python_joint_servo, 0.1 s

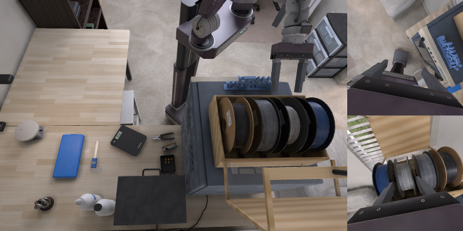R joints 7 9 89 -43 46 59, 533 -373 1579, 55 -56 -62, -71 -70 0, 71. L joints -40 25 40 0 115 40, 341 -50 1580, 0 0 -100, 0 -100 0, 110. Torso joints 995. Camera 490 -910 2093, -28 34 -90, 72 69 4
right.servo_j([0.117, 0.152, 1.548, -0.750, 0.810, 1.025])
right.gripper.move(0.071)
left.servo_j([-0.701, 0.442, 0.697, 0.000, 2.003, 0.701])
left.gripper.move(0.110)
torso.move(0.995)

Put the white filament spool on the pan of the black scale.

right.servo_j([0.154, 0.206, 1.539, -0.761, 0.752, 1.033])
left.servo_j([-0.701, 0.443, 0.695, 0.000, 2.004, 0.701])
